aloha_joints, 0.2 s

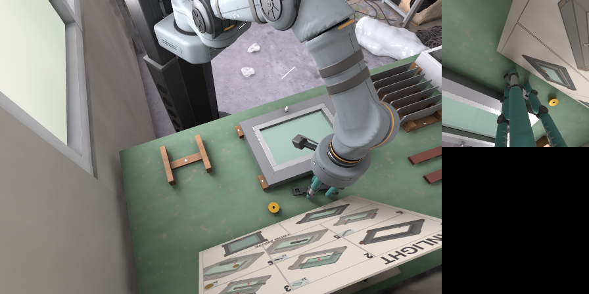R joints 20 -4 52 78 -15 58 -77, 639 -177 18, 0 0 -100, 72 -70 0, 41. Torso joints 761. Base. Camera 640 -485 661, -39 33 -86, 75 66 -9
[0.349, -0.070, 0.907, 1.368, -0.267, 1.010, -1.352, 0.32, 0.761, 0.000, 0.000, 0.000]

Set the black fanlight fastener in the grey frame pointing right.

[0.349, -0.070, 0.906, 1.368, -0.267, 1.010, -1.352, 0.09, 0.761, 0.000, 0.000, 0.000]
